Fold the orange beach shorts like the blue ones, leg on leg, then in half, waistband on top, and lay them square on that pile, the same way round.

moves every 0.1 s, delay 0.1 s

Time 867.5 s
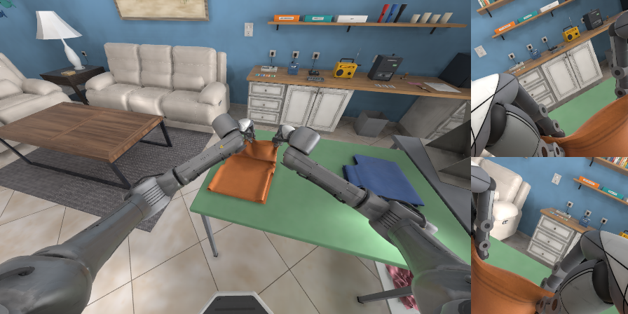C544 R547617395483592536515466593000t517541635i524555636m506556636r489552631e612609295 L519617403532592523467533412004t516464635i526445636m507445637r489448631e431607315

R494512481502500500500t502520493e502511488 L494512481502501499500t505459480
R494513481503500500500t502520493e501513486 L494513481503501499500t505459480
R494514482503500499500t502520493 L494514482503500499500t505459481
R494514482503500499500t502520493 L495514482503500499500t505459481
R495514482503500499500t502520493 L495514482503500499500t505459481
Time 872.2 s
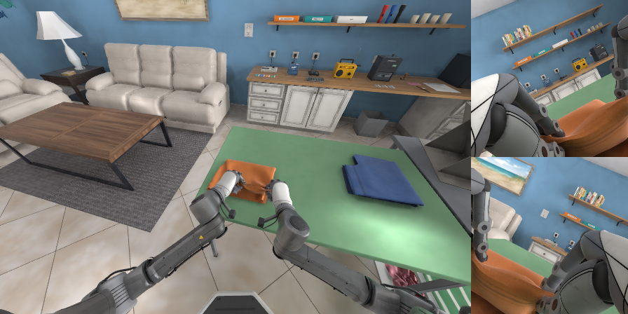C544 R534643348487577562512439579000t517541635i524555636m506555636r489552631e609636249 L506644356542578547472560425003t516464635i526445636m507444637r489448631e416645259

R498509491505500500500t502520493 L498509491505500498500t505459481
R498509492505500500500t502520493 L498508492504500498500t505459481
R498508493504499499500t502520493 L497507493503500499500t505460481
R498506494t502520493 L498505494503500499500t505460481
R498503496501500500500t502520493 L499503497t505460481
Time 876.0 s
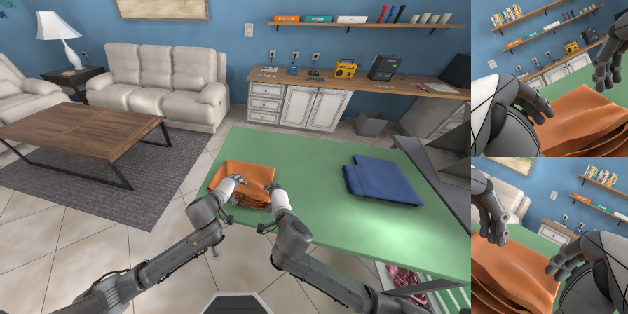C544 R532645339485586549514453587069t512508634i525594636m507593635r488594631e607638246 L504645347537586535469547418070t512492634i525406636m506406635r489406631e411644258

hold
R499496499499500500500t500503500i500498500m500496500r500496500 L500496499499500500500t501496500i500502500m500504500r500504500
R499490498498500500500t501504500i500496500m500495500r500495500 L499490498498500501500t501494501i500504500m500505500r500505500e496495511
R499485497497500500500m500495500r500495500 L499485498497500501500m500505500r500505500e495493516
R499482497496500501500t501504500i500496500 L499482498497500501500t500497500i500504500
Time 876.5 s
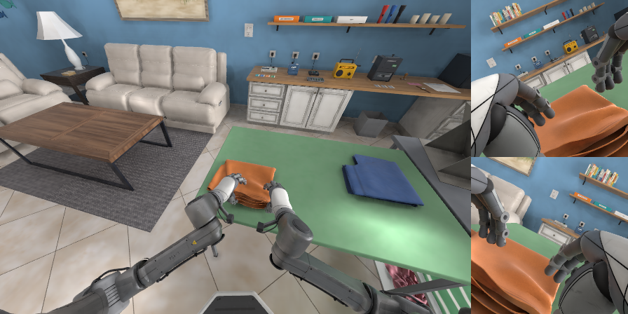C544 R532644339485587548514454588065t512510634i525592636m507590635r488591631e607638247 L504644347537587534468546417064t512489634i525408636m506409635r489409631e411643260

R499482498495500501500i500499500e498498517 L499482498496500502500i500501500m500501500
R499483499495500500500t500510499i500495499m500497499e498498519 L498482499495501502500t500492499i499504500m500503500
R500485501495500500500t500499500i501500500m500499500e496498520 L498485501494500503500t500501500i500500499m500501500
R500488503494501500500t500499500i500499500m500501500 L498488504494499503500t500501500i500501500
R501491506493502500500 L498490508494499504500m500499500
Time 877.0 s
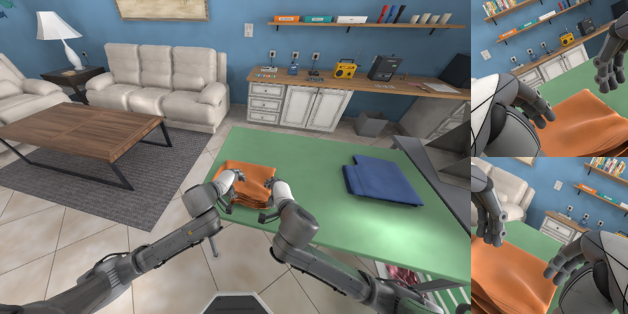C544 R532636338483590540514462591052t513518634i525587635m507586635r488589631e606637255 L503636347534590526467538413053t513482634i525413636m506413635r489411631e410639270

R502491511492502500500t500499500m500501500 L497491513494498504500
R503492517492502499500 L496492520493498504500
R505493522492502499500 L496493525493498505500
R506493525492502499500 L496493529493498505500
R507493527492502500500e496488531 L496494531493498505500
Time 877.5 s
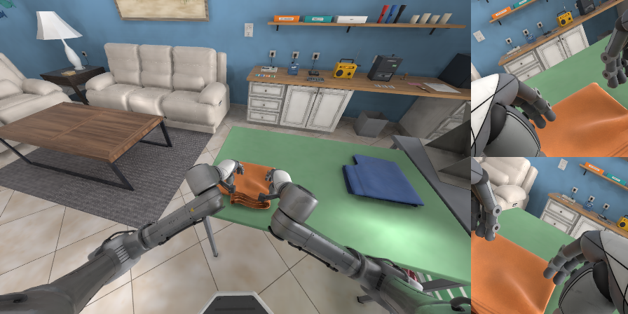C544 R533632345485595527517475595057t513514634i525588636m507588635r488589631e601635268 L501632355527595516467524409057t513486634i525412636m506413635r489411631e413632284

R507494528492502500500e496486531 L496494531493497505500
R507496529492503499500e495487529 L497495530493497504500
R506497527492502499500 L497497529494498504500
R505497525493502500500 L496499527495498504500
R505499523494502500500 L497499525495499504500
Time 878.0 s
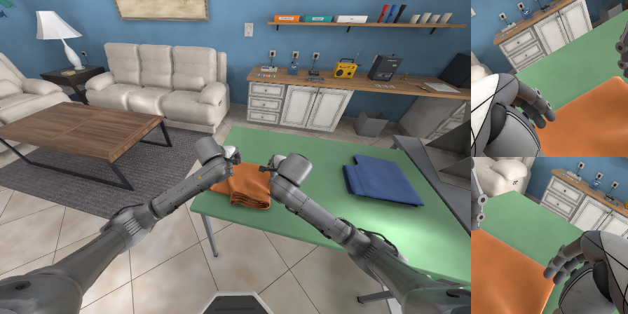C544 R537630360486598512521491597057t513514634i525588636m507588635r488589631e599629283 L499630371518598503470509405057t513486634i525412636m506412635r489411631e417622299

R505500522495501499500 L497501523495499503500
R505502522495501499500 L497502523496499503500
R505504522494501500500 L498503523496499503500
R505505521495501500500 L498504522496499503500
R505505519495501500500 L498505521496499503500
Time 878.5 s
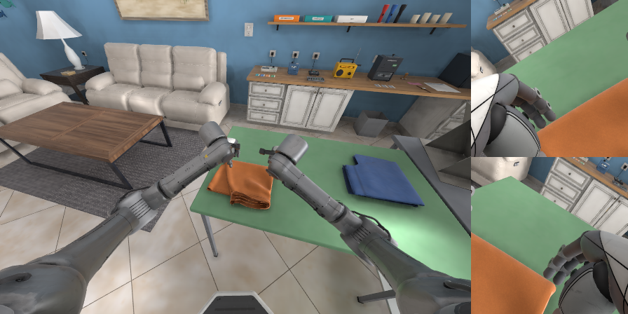C544 R540632372487599500523503597057t513514634i525588636m507588635r488589631e596624292 L498632384512599494471497404057t513486634i525412636m506412635r489411631e422614308

R504505518496501500500 L498505519497499503500
R503506517496501499500 L499506518497499503500
R504506516496501499500 L499506517497499502500
R504505515497501500500 L498506515498499502500
R503505513497501500500 L498505513498499502500
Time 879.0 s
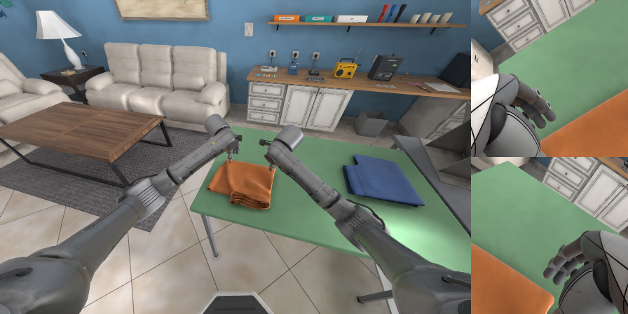C544 R542635382488599491524512596057t513514634i525588636m507588635r488589631e593620298 L497635394507599486473488404057t513486634i525412636m506412635r489411631e428607314

R502505511497501500500e498492509 L499505511498499501500
R502503508 L500502508499500501500
L499501503
hold
hold
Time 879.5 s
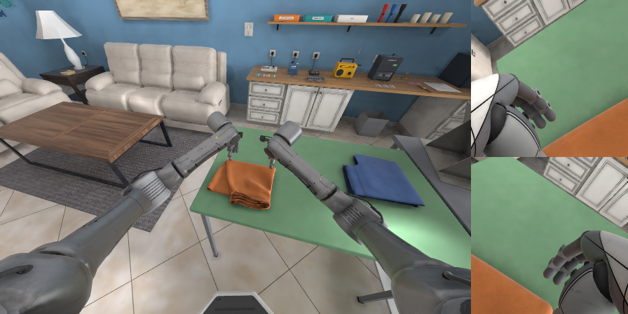C544 R543638387487598487525516595057t513514634i525588636m507588635r488589631e592617301 L496638400504598482474484405057t513486634i525412636m506412635r489411631e432603317

hold
R498499499 L498499499
R494499499 L495499498500499500500 B501499498
R490499499500499500500 L490499497 B502497495
R487499499500498500500 L486499496500498500500e489500498 B502495493
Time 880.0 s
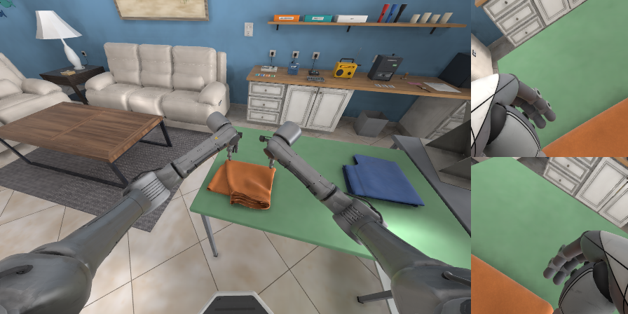C544 R543638387487598487526516595057t513514634i525588636m507588635r488589631e591617302 L495638399504598483474484405057t513486634i525412636m506412635r489411631e432604317

R484500498500498500500 L483500495500498500500 B503494491
R479499497500498500500 L479499494500498500500 B504493489
R475499497500497500500 L474499493500498500500 B505492487
R472499497500497500500 L470499492500497500500 B506490485
R469499496500497500500 L468499491500497500500 B506489483
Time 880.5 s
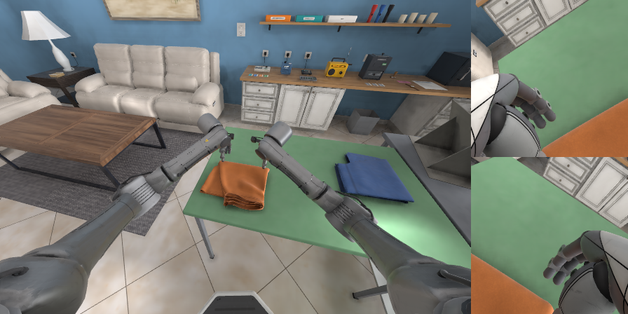C544 R533638386488598487522516596057t513514634i525588636m507588635r488589631e586617304 L485638397505598483478485404057t513486634i525412636m506412635r489411631e423606314

R467499496500496500500 L466499490499496500500 B506488482
R465499494500496500500 L464499488499496500500 B507487481
R463499493500496500500 L462499486500496500500 B508486480
R461499493500496500500 L460500486500496500500 B508486479
R461499493501496500500e477497508 L460500486499496501500 B508486478
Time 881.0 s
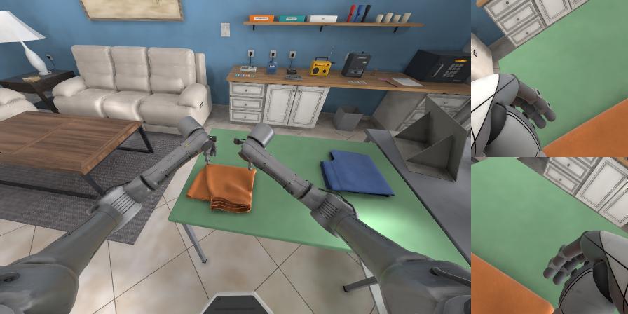C544 R515638384489598485515516598057t513514634i525588636m507588635r488589631e575618307 L467638392507598484485485402057t513486634i525412636m506412635r489411631e409610306

R461499492501496500500e477496507 L460499484499496501500 B508485477
R461498491500495501500e475496506 L460498483499496500500 B508485477
R461498490500495501500e474497505 L461499483500496500500 B508485478
R462499490500496500500e475497504 L461499483500496500500e473499480 B508486479
R463499489500496500500e476496503 L463499483499496500500 B507486479
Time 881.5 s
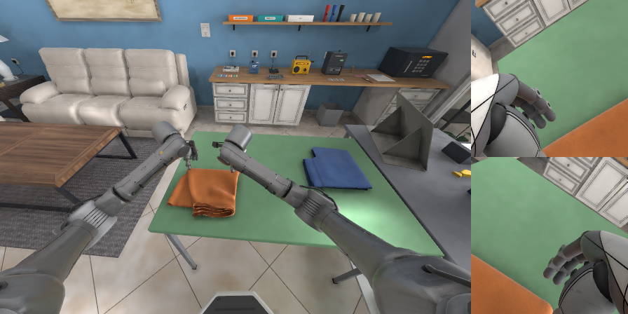C544 R494638380491598485507516598057t513514634i525588636m507588635r488589631e562616310 L445638384508598484492485401057t513486634i525412636m506412635r489411631e394612295

R465499489500496501500 L465499483499496500500 B507487480
R468499489500496501500 L468499483500496501500 B507488481
R471499490500497500500 L471499484500496501500 B507489482
R474499491501497500500 L473499486499497500500 B506489484
R477498492501497501500 L476499486499497500500 B505490486
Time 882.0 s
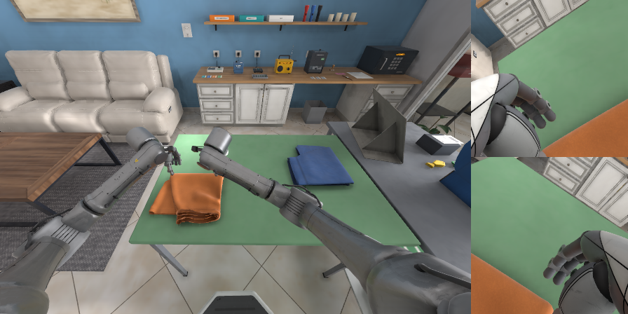C544 R476638375492598484500516599057t513514634i525588636m507588635r488589631e550614311 L427638375509599485500485401057t513486634i525412636m506412635r489411631e382612284

R481498492500497501500 L481499488 B504492488
R484499492500498500500 L484498490500498500500 B504494490
R487500494 L487499492 B503495492
R490499496500499500500 L491499494500499500500 B502496494
R496498497 L496499496
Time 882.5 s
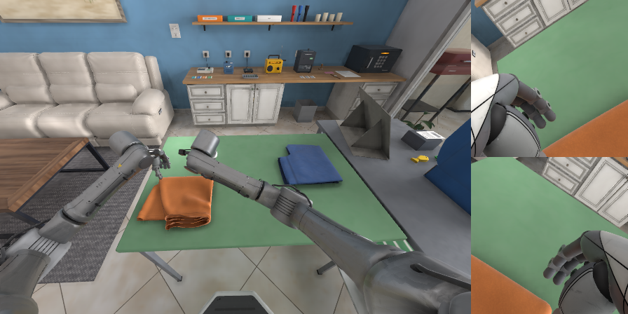C544 R465638372492598484496516599057t513514634i525588636m507588635r488589631e543613311 L417638370510598485504484401057t513486634i525412636m506412635r489411631e376612276

R500498498
L500499498
hold
hold
hold
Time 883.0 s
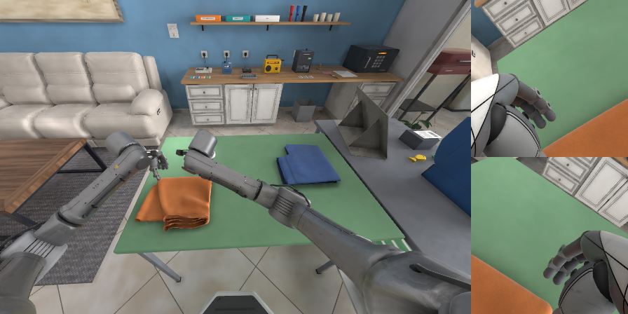C544 R464638371492598484496516599057t513514634i525588636m507588635r488589631e542613311 L415638369510598485504484401057t513486634i525412636m506412635r489411631e375611275

R501503499e502499501 L501503499
R501508498501500500500e505499502 L501508499501500500500
R501513499502500500500e508498503 L502513499
R501515499e507500501 L502514499502500500500
R501516499502501501500 L501516499502500501500
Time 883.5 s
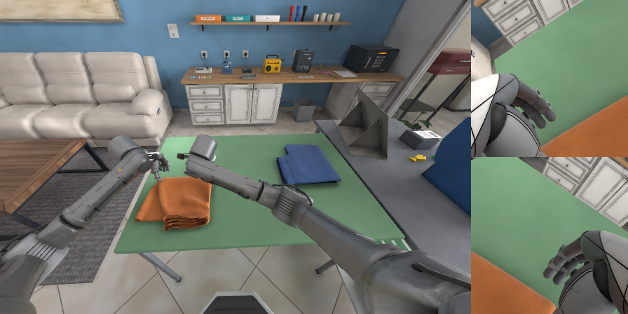C544 R464642371493599485496514599057t513514634i525588636m507588635r488589631e544613311 L416642369510598486504485401057t513486634i525412636m506412635r489411631e376613274

R501517498 L501517499502500501500
R501517498502500501500 L502517499502500500500
R501516498 L502516499502500500500
R501513499502500500500 L502513499
R501511499 L501510499501500501500
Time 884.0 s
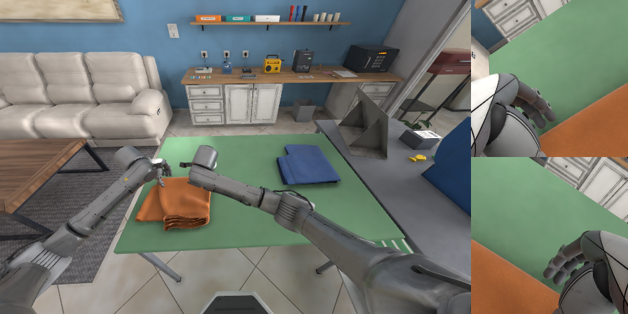C544 R464651371492599488496512599057t513514634i525588636m507588635r488589631e546617309 L416652369509599489504488401057t513486634i525412636m506412635r489411631e377617270

R501506499 L501505499
L501501499501500500500
hold
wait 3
L502499500
R502499499 L503498500
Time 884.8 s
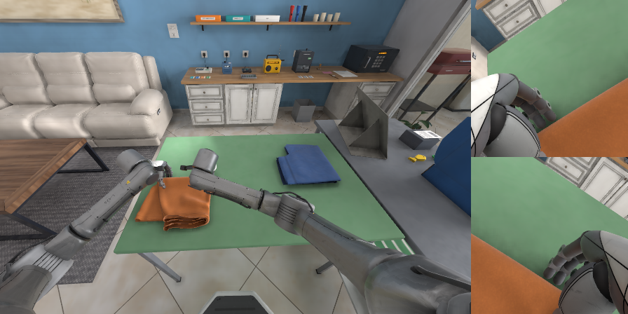C544 R464654371492599489496511599057t513514634i525588636m507588635r488589631e546618308 L416654369509599490504489401057t513486634i525412636m506412635r489411631e378619269

hold
hold
hold
L501500499
R501501499 L501501499
R501502499t500499500 L501503498
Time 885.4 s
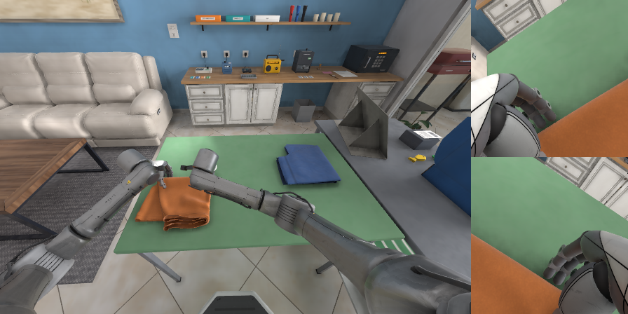C544 R464654371492599489496511599057t513514634i525588636m507588635r488589631e546618308 L416654370509599490504489401057t513486634i525412636m506412635r489411631e379619269

R501502499 L501503498
R501502499 L501503499
R501502499 L502502499
R501503498 L502502499t500501500
hold
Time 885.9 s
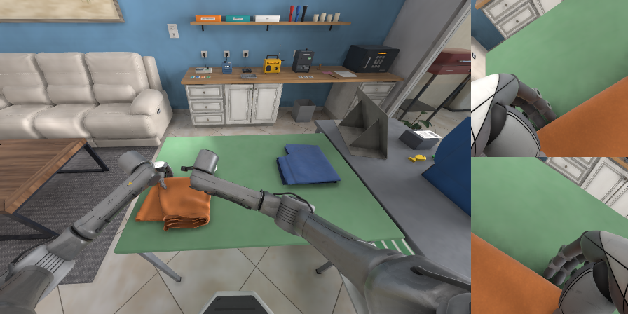C544 R464655371492599489496510599057t513514634i525588636m507588635r488589631e546618308 L416656369509599490504490401057t513485634i525412636m506413635r489411631e379620269

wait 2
Rm499499501
Lm501499500
hold
Rm500499501 Lm501498501
Lm500498501
Rt500503500i500497500m500497501r500497500 L501501498t500497500i500503500m500502501r500503500
R501502497t501505500i500495500m500495500r500495500 L501502497t501495500i500505499m500504500r500505500
R501503496498501500500 L501502497498500500500m500505500r500505500
Rt501504500i500495500m500495500r500495500 L501502496t501496500i500505500m500505500r500505500
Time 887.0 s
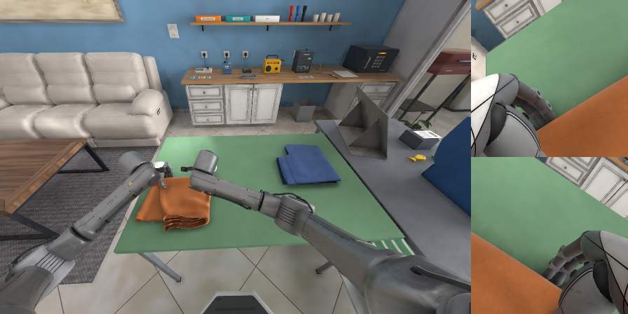C544 R464655371492599490496510599054t513516634i524585636m506586635r488586631e546618307 L416656369509599490504490401054t513484634i525415636m507414635r489414631e379620269

R501502497498500500500t501504500i500495500m500496501r500495500 L501501497498500499500t501496500i500504500m500504500r500505500
R501502496498500500500i500495500m500496501r500495500 L501502496t501496500i500504500m500504500r500505500
R501502496498500500500t501504500i500495500m500496501r500495500 L501502496498500500500t501496500i500505500m500504501r500505500
R501502496498500500500t501504500i500495500m500496500r500496500 L501503496t501496500m500504501r500505500
R501502496498500501500t501504500i500495500m500496500r500496500 L502503497498500500500t501496500i500504500m500503501r500505500
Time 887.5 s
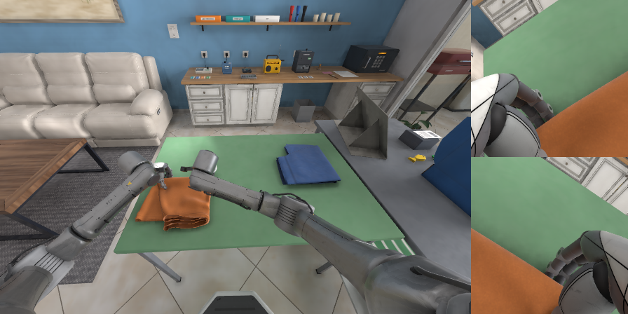C544 R464655370492599487497512599042t514520634i525578636m507579635r489579631e545619307 L416656368509599488504487401042t514479634i525421635m507421634r489422631e378619269

R501502496498500501500t501504500i500494500m500496501r500496500 L502503496t501496500i500505500m500504500r500505500
R500502497498500500500t501504500i500494500m500496501r500496500 L501503496498500500500t501496500m500504501r500505500
R500502496498500500500t501504500i500494500m500497501r500496500 L501503495t501496500i500505500r500505500
Rt501504500i500494499m500496500r500496500 L501502496498500499500t501496500i500505500m500504501r500505500
R501503496498500500500t501505500i500493499m500496500r500496500 L501503495498500499500t501495500i500505500m500504501r500505500
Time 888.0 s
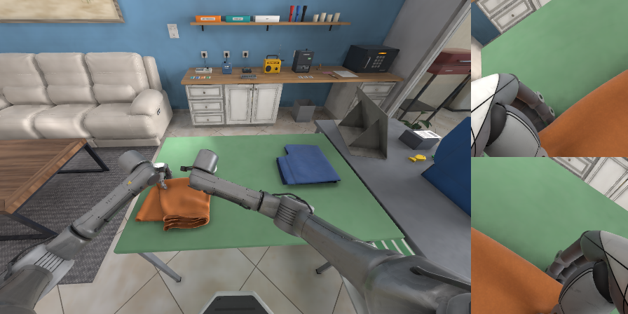C544 R464656369492598485496515599030t514525634i525570636m507572635r489573631e545619307 L416656367509599486504485401033t514476634i525427635m507427635r489429631e378619269

R501502496t501505500i500494500m500496501r500496500 L501503496498500500500t501495500i500506500m500504500r500506500
R501502496498500500500t501505500i500495500m500497501r500495500 L501502495498500500500t501494500i500506500m500505500r500506500
R500502496t501506500i500494500m500496501r500495500 L501503496498500500500t500498500i500507500m500505500r500506499
R500503496499500500500t501506500i500493499m500496500r500495500 L501503496498500500500i499508499m500505500r500507499
R501503496499500500500t501507500i500493499m500496500r500495500 L501503495498500500500i499509499m500505500r500507499
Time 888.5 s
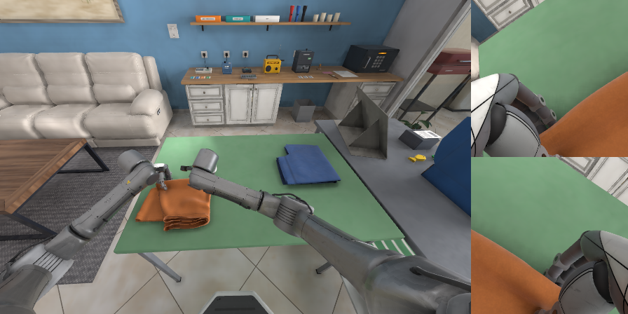C544 R464656368492598482496518598020t515529635i525564636m506566635r489566631e545619307 L417656366509598483503483402027t514475635i525432636m507433635r489435632e378619270

R501502496498500500500t500503499i500492499m500495500r500495500 Li499508499m500506500
R501502495r500494500 L500502496498500500500i500503499m500505500r500506500
R500502495499500500500i499498499m500495500r500494500 L500502496m499506500r500506500
R501502496499500500500m500495500r500494499 L500502496m499506499r500506499
R501502497m500495500r500493499 L501502497499500500500m500506499r500506499
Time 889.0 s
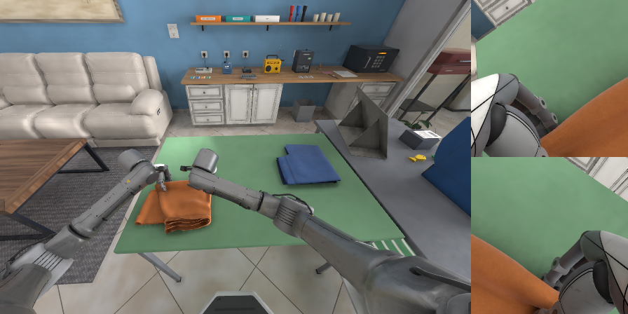C544 R464656366492598480496520598015t515528635i526558636m507560635r489559632e545619307 L417656365509598480503480402025t514479635i525437636m507439636r489443632e378618270

Rm500495500r500493499 Lm500506499
Rm500494500 L501502498m500506500
R501503498m500499500r500497499 Lm500506499
Rt502518496i498491497m499496498 Lt502486498i499504499m500502499r500500499
R501502498t504532489i497484493m499493495 L500503498t503471493i498512496m499505496
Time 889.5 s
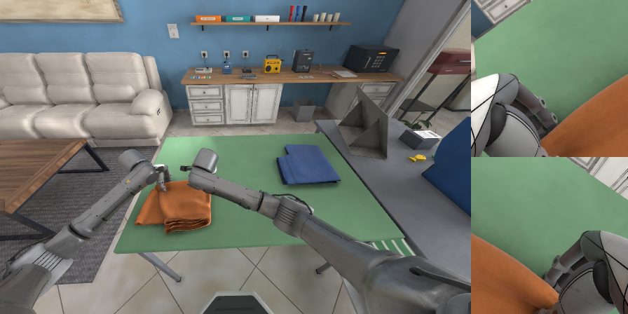C544 R464656366492597479496520598013t515527635i525559636m507554636r488553632e545619307 L417656364509597479503479402020t514478635i525438635m507446636r489448632e378618270

Rt505542483i496479490m499489494 Lt505459486i497519492m499509494
Rt505539484 Lt505459483i497519491m499511494r500501500
Rt504537484 Lt505462484
Rt505537484i496481491m499488494 Lt505462484i497517492m499512494r500502500
Rt505538483i496480491m499487493 Lt504463484i499518492m498513494
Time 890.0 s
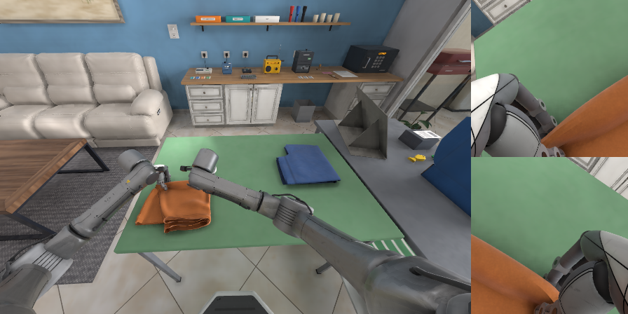C544 R464656366492597479496521598005t516534634i524555634m506555636r488555632e544619307 L417656364509597479503479402006t516467634i522444634m507446635r489447631e378618270

Rt505538483 Lt505462483i500518492
Rt505539483m502487494r501492496 Lt505460483i499518492m496513494
Rt505539483 Lt505460483
Rt505539483m502486494 Lt505459482i498519491
Rt505540483i494480491m499485493r500494497 Lt505459482
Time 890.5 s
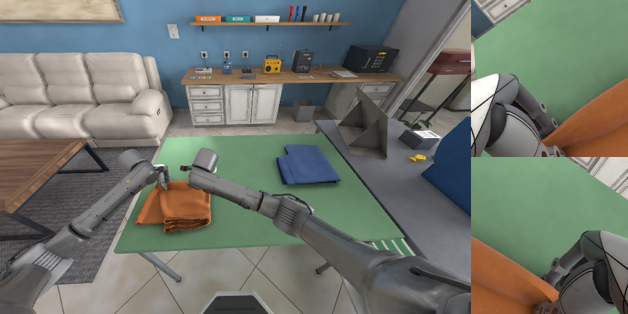C544 R464656366492597479496521598004t516534634i526554635m506555636r489554632e544619307 L417656364509597479503479402005t516468634i524446634m509447636r489448632e378618270

Rt505540483 Lt505458482
Rt505541482i494479490 Lt505458482i497520490
Rt505541482 Lt505458482
Rt505541481i494478489 Lt505458481
Rt505541481 Lt505458481i496520490
R501501499t505541481 L500502499501500500500t506458481
R501497498501500500500t505542481 L500497498502500500500t506458481
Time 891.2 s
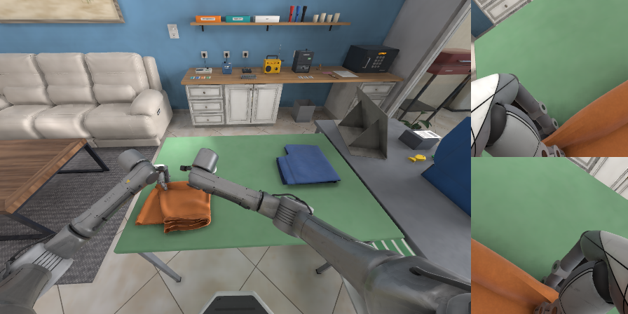C544 R464656366492597479496521598004t516533634i525553635m508554636r488553631e544619307 L417656364509597479503479402005t516468634i524447635m509447636r489447632e378618270

R501491497502500500500t505542481 L500492497503500500500t506458481
R501486497503500500500t505542481 L501487497503500501500t506458481
R501482497504500500500t506542481e503495505 L501483497504500501500t505458482
R501480497504500500500t506542481e506490510 L501479497504500500500t505458482
R501478496504500500500t505542481e509486514 L501478496504500500500t505458481
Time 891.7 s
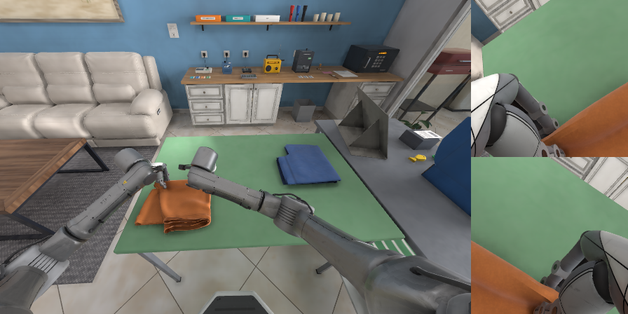C544 R464651365492598483497517599004t516533634i525553635m508554636r488552631e546618307 L417651363509598484504484401004t516467634i525447635m509447636r489447632e377618268

R501477496504500500500t505542481e510483516 L501477495505500500500t505458481
R501477495504500500500t505542481e510482516 L501477494505500500500t505458481
R501477494504500501500t505542481e510481516 L501477494504500500500t505458481
R501477493504500501500t505542481e509480515 L501478493504500500500t505458481i494521490
R502478493504500500500t505542481e508479515 L501478493504500500500t505458481
